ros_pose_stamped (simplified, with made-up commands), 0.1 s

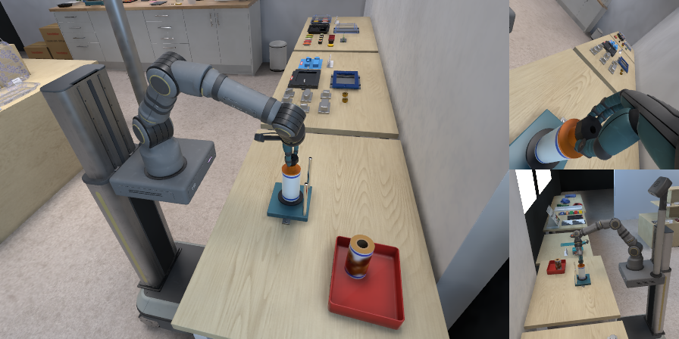R 502 -11 188, 0 0 -100, 5 100 0, 32, tips 13 16 105, 19 61 105, 3 62 106. Base. Camera 590 -702 708, -22 75 -63, 97 23 -6
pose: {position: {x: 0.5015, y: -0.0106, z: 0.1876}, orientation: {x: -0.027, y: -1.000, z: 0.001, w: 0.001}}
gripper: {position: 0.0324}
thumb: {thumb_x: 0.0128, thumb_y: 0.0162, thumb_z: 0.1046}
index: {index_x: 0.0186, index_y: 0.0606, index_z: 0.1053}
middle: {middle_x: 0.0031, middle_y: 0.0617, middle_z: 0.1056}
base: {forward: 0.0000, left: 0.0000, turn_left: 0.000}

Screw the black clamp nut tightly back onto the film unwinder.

pose: {position: {x: 0.5023, y: -0.0096, z: 0.1874}, orientation: {x: -0.303, y: -0.953, z: 0.001, w: 0.001}}
gripper: {position: 0.0172}
thumb: {thumb_x: 0.0148, thumb_y: 0.0427, thumb_z: 0.0966}
index: {index_x: 0.0173, index_y: 0.0452, index_z: 0.1014}
middle: {middle_x: 0.0035, middle_y: 0.0514, middle_z: 0.1030}
base: {forward: -0.0001, left: 0.0002, turn_left: 0.000}
